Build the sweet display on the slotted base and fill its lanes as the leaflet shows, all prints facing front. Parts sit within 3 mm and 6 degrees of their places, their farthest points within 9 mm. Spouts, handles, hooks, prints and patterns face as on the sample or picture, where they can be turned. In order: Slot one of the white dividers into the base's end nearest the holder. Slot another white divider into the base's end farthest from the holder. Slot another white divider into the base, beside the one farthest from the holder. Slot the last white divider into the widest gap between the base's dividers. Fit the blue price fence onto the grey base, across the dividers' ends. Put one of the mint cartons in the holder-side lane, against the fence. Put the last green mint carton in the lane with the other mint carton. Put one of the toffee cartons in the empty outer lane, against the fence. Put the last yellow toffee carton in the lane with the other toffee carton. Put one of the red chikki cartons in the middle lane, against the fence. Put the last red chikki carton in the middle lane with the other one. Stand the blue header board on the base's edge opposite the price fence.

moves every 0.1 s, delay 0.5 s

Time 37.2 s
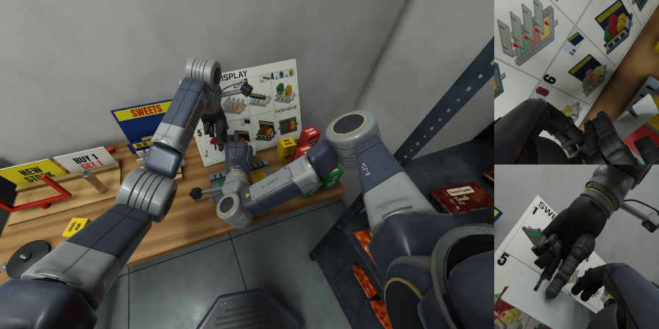C552 R489625361502564576502423564065t515507624i524587626m506586625r490541564l478540557e553576322 L478623364502585447501447415000t516461624i523446626m506447625r490457556l478458551e449592301

R502484482501500500500l500499500
R513479481503497500500
R527477485506494500500e534491497
R541479495509492501500e559495489
R547483503510491501500e571495480
R540487504508492501500e560494477
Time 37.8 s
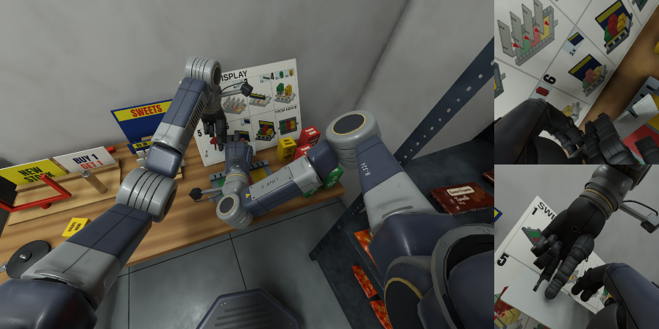C552 R489624359502564576502423564065t515507625i524587626m506586625r490541566l479540559e553575322 L478623364502585447501447415000t516461624i523446626m506447625r490457556l478458551e449592301

R526492501506494500500e543496480
R512496500503497500500
Lt501489496i499506498m500504498
hold
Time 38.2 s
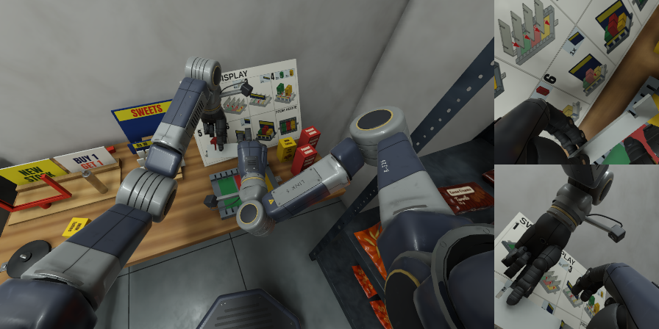C552 R500614354495558582497418558065t515507625i524587626m506586625r490541566l478539559e568572320 L478623364502585447500447415000t516461624i523446626m506447625r490457556l478458551e449592301

hold
hold
hold
hold
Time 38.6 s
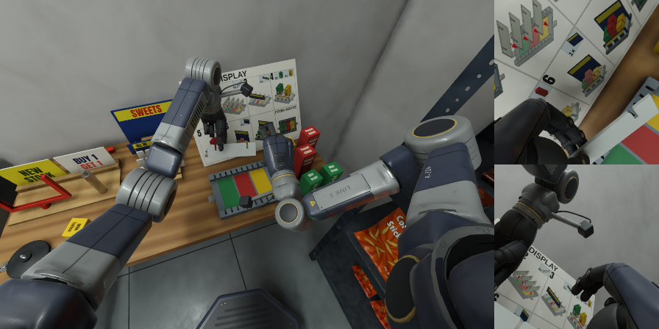C552 R512610355487550586493413550065t515507625i524587626m506586625r490541566l478539559e587571312 L478623364502585447501447415000t516461624i523446626m506447625r490457556l478458551e448592301

R498499498
hold
hold
hold
Rt500508500i500492500m501492500 L499500495503506500500
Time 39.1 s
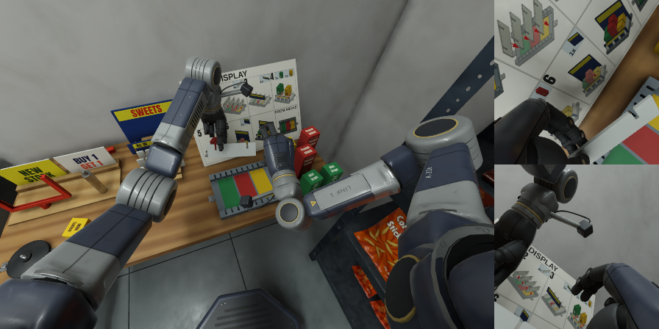C552 R512610355487550586493413550065t515507625i524587626m506586625r490541566l478539559e587571312 L478623364502585447501447415000t516461624i524446626m506447625r490457556l478458551e449592301

Rt500512500i500489500m501488500 L499501491506512500500
Rt500511500i500489500m500488500 L499504487509520499500
Rt500510500i500488500m500488500 L498507484512526498500
Rt500510500i500487500m500488500 L497509481513529496500
